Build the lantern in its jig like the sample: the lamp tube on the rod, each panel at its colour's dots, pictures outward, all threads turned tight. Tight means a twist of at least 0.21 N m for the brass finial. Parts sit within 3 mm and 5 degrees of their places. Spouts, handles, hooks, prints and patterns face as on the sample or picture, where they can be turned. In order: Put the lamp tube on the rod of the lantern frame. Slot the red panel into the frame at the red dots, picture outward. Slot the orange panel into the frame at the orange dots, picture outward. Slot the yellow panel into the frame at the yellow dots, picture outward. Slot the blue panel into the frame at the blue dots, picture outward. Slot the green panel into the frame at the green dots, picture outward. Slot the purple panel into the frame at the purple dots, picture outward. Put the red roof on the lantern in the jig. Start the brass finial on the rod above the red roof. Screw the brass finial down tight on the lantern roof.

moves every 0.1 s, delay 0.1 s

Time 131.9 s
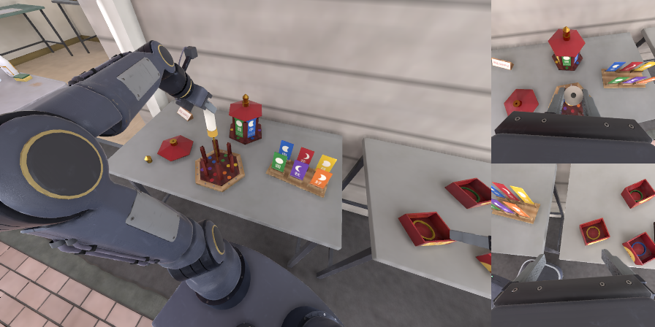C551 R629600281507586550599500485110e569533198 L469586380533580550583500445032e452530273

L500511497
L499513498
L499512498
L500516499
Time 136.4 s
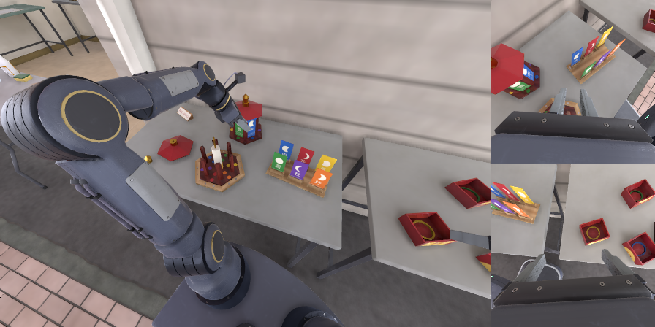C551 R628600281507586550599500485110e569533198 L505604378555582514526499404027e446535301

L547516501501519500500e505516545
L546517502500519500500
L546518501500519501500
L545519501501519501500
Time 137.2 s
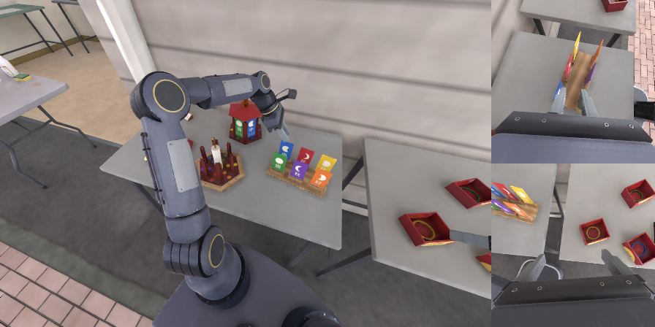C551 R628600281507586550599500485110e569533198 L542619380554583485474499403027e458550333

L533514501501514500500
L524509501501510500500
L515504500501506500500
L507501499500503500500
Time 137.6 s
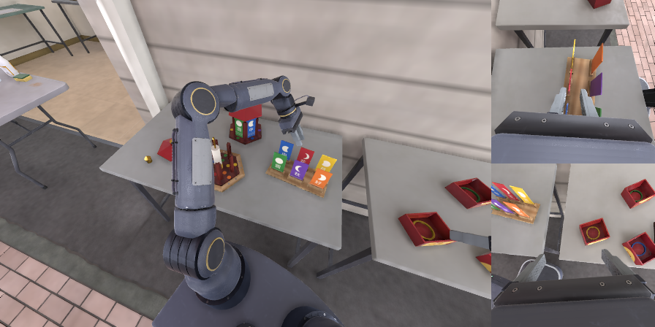C551 R628600281507586550599500485110e569533198 L556626380549583475454500411027e471561344

L502500500500501500500
hold
hold
L499499499
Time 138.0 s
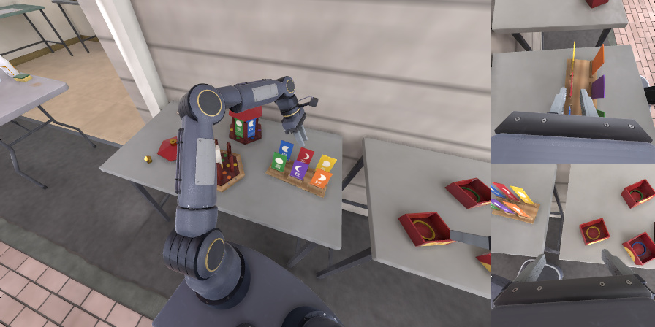C551 R628600281507586550599500485110e569533198 L558626381548584474453500412027e472562345

hold
hold
L506509497
L513519495500500500489
L515525493
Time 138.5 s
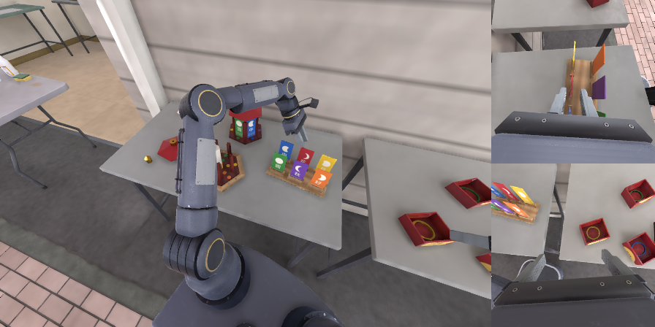C551 R628600281507586550599500485110e569533198 L560628380548583474453500412027e473562345

L513525493
L509519493
L506512495
L502505498
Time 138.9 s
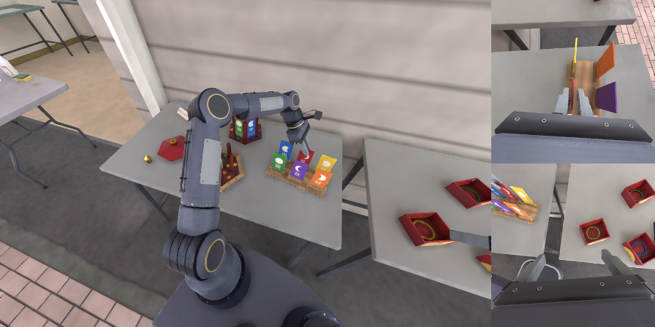C551 R628600281507586550599500485110e569533198 L564638378548584474453500412016e476566347

L500502499
hold
L499499499500500500484
hold
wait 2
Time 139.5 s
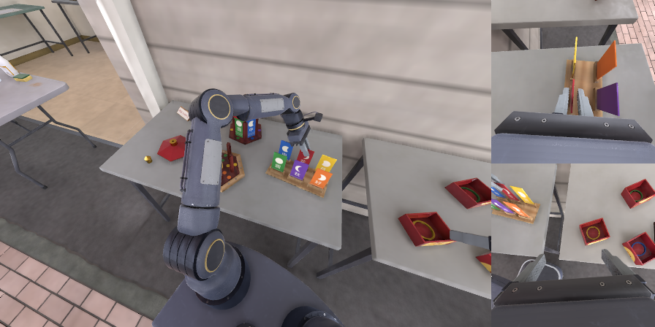C551 R628600281507586550599500485110e569533198 L565639377548584474453500412016e477566348

hold
hold
hold
hold
L500486499
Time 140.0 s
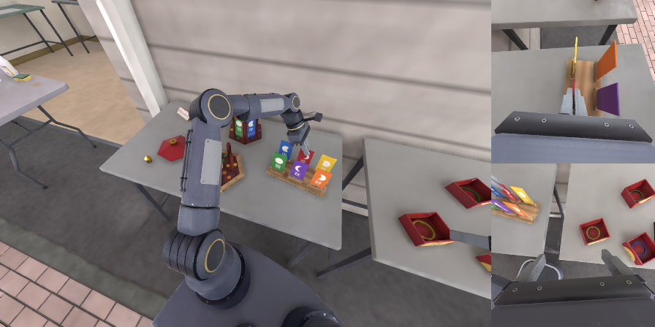C551 R628600281507586550599500485110e569533198 L565639377548584474453500412002e477566348

L499471499
L496459499500499500500
L490454498500498501500
L482454497501498501500
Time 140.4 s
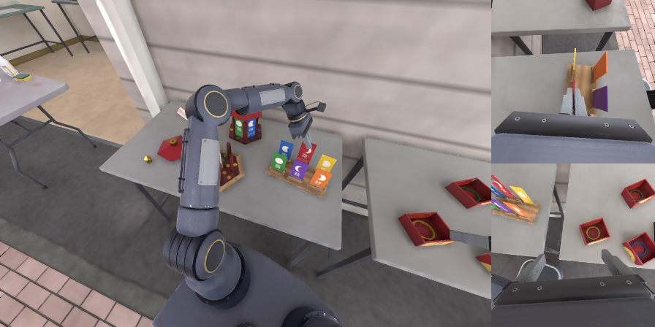C551 R628600281507586550599500485110e569533198 L564626377548584474454500411002e476562345

L474454495501498501500
L466458494501498501500
L462463494500498502500
L458467494500498502500
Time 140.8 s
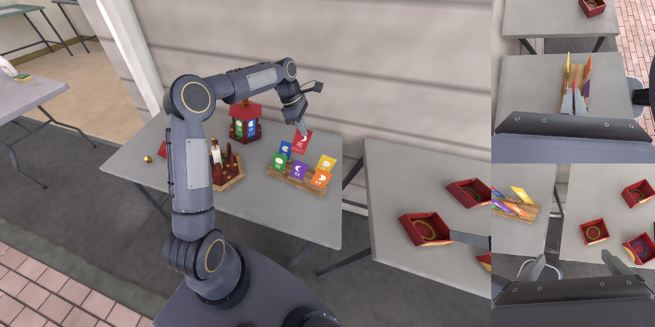C551 R628600281507586550599500485110e569533198 L552608376548585477457500410002e468553337

L455470492500498502500
L453474491
L451477491501499502500
L449480492501498502500
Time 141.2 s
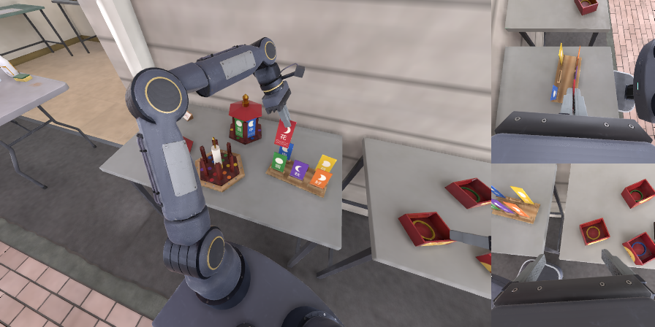C551 R628600281507586550599500485110e569533198 L534596372547586479459500409002e457545326

L449483491501498502500
L447486491500498502500
L448489491500498502500
L447492491500498502500
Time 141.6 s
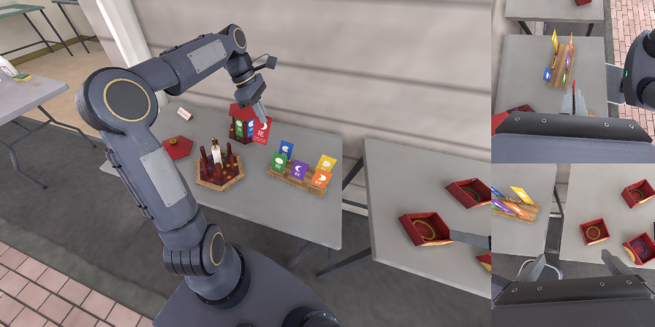C551 R628600281507586550599500485110e569533198 L510589369545587482463500407002e447538310

L447495491501498502500
L446500491
L446504491500498501500
L448511491500498502500
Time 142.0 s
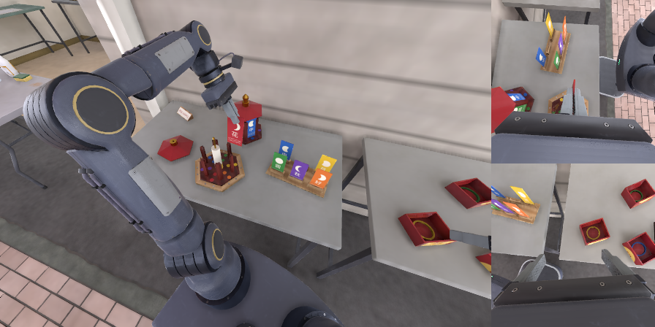C551 R629600281507586550599500485110e569533198 L487589365544588484465500406002e445534298

L452517491501498502500
L461522493501499502500
L469525495500499502500
L480521496
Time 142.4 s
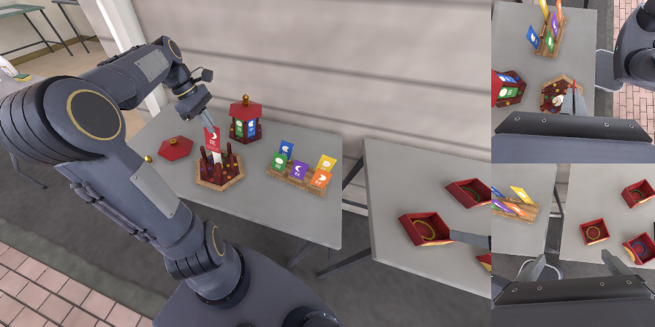C551 R629600281507586550599500485110e569533198 L471598362542589485467500406002e446533293

L488516497500499501500
L495507498
L499502499
hold
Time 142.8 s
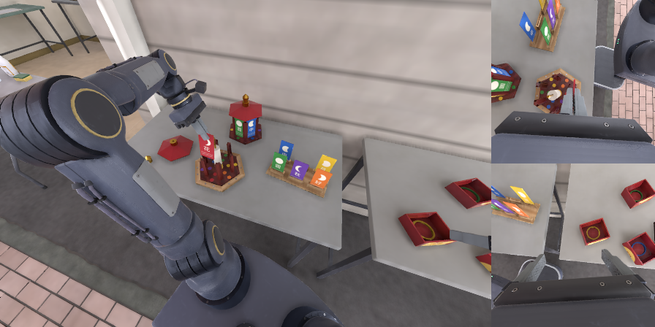C551 R629600281507586550599500485110e569533198 L467602361542590486468500405002e446533293

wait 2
L500507501
L500514501501500499500
L500515501
L500511500
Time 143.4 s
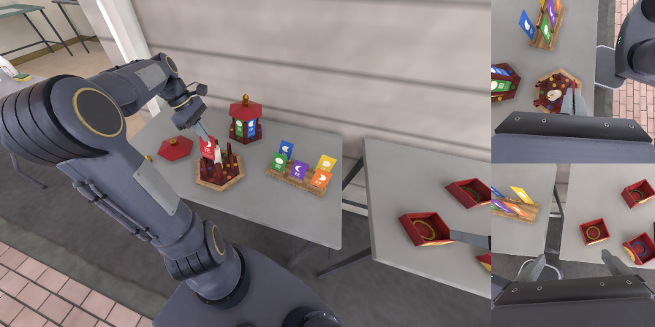C551 R629600281507586550599500485110e569533198 L468606362542590486468500405002e445534294

L500508499
L501507498
L502504498
L503502498
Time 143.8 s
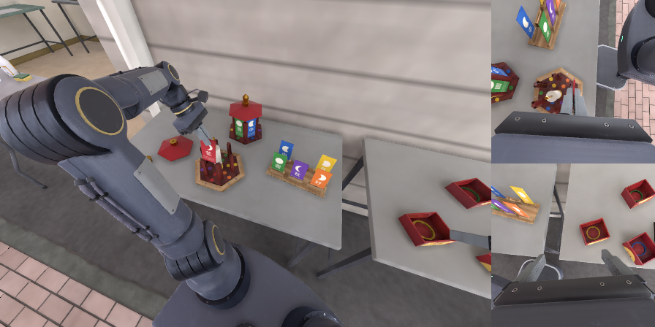C551 R629600281507586550599500485110e569533198 L468609362542590486468501405002e445534295

L501502499499500498500
L498503500498500495500
L495505501497500492500
L493505502498500492500
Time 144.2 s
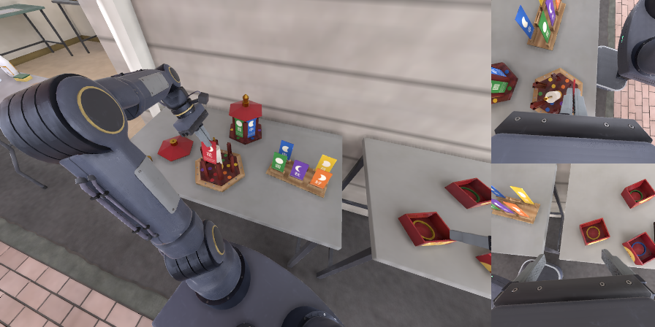C551 R629600281507586550599500485110e569533198 L468610362544588485468500405002e445534296

L496504501499500494500
L498501500
hold
hold
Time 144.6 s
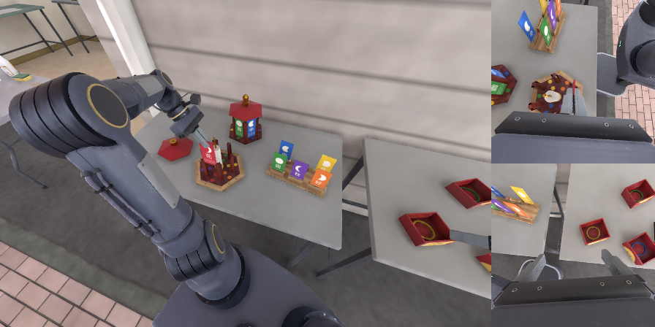C551 R629600281507586550599500485110e569533198 L466612362551584483469500405002e444535299

hold
hold
L501499500
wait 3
L499509500500500499500
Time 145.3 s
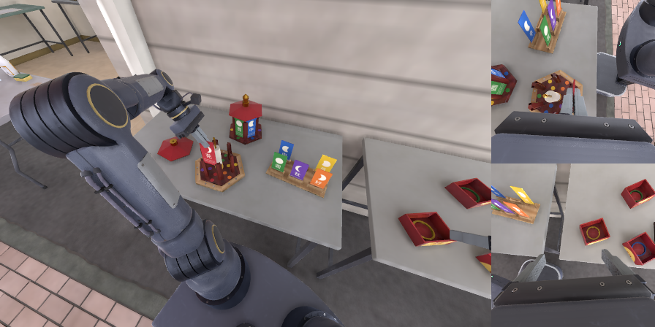C551 R629600281507586550599500485110e569533198 L466612362551585483469500405002e444535299

L498521500500500498500
L498531500
L499535500500500499500
L499537500
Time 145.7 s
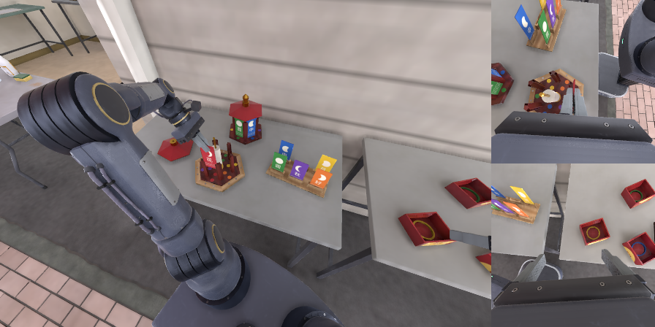C551 R629600281507586550599500485110e569533198 L466620363552584483469500405002e443537303

L499535500
L500527500
L500517500
L500508500
